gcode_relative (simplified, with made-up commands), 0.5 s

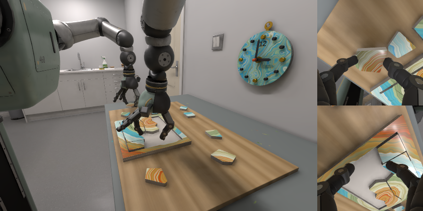R 391 -110 78, -8 15 -99, -85 51 14, 54, tips 0 -37 145, 23 100 132, 0 35 146, -23 100 132. L 393 242 78, -1 5 -100, 64 -77 -4, 42, tips 0 32 145, 23 -95 135, 0 -28 147, -23 -96 135. Base. Camera 268 -501 305, 34 89 -31, 93 -36 -2

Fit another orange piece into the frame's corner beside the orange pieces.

T1 G91 G1 X-19.7 Y-70.7 Z-0.9 A-3.5 B-4.3 C54.6 S54.9
T2 G91 G1 X69.0 Y-107.7 Z-2.8 A2.0 B2.4 C-35.6 S26.8
T2 M100 (index) 0.0 5.2 3.8
T2 M100 (ring) 0.0 2.6 1.3
